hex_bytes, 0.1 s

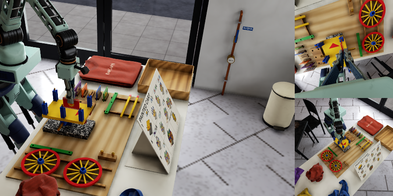R -271 844 1179, 0 100 0, -20 0 -98, 3. Base. Camera 1070, 4 57 82, 100 -7 0

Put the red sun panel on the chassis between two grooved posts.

801800840800800800FFF800800800
